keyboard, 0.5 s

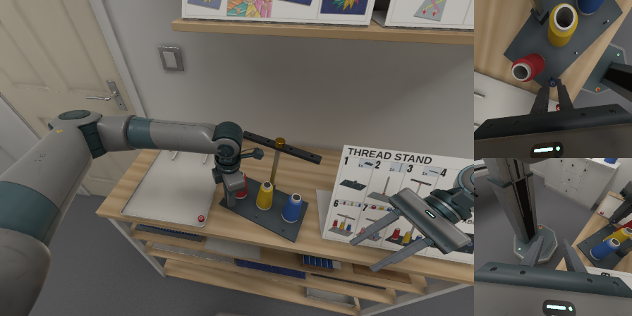R 295 481 166, -72 64 -28, -36 0 93, 49. L -25 568 369, -1 100 0, 38 1 -93, 19. Base. Head 6 45. Camera 626, 0 71 70, 100 0 0

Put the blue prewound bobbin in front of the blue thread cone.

L> d81 f4 s62 q20 l1 x19
